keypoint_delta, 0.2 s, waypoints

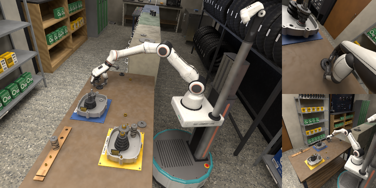R -272 826 1256, -3 100 -2, -90 -4 -43, 10, tips 24 43 155, 25 86 157, 9 62 105, -14 57 94, -30 55 85. Base. Camera 839, 6 57 82, 100 -10 0

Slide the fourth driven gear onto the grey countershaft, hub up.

R500501499491500497508501505t500505497i501493497m500500496r500500496l500501497 B500500500
